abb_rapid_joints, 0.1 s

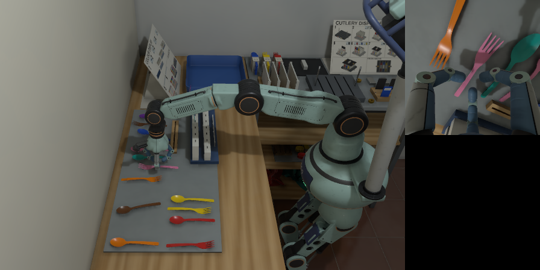R joints 2 68 37 3 69 86, 693 -13 881, 1 5 -100, 1 -100 -5, 28, tips 0 -22 132, 19 11 133, -19 12 133. Torso joints 303. Base. Camera 530 1086 1973, -1 -76 -65, -100 0 2
MoveAbsJ [2.0,68.1,36.6,3.2,69.1,86.5], vmax, fine, tool0;
g_MoveTo 28.4;
Set_thumb [0.0,-22.2,132.4];
Set_index [19.2,10.8,132.6];
Set_middle [-19.1,11.5,132.7];
Set_torso [302.9];
Set_base [0.0,0.0,0.0];

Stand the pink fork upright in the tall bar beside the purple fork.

MoveAbsJ [2.1,69.2,35.4,3.2,69.1,86.4], vmax, fine, tool0;
g_MoveTo 28.1;
Set_thumb [0.0,-22.1,132.5];
Set_index [19.1,10.6,132.6];
Set_middle [-18.8,11.5,132.5];
Set_base [0.1,0.2,0.0];
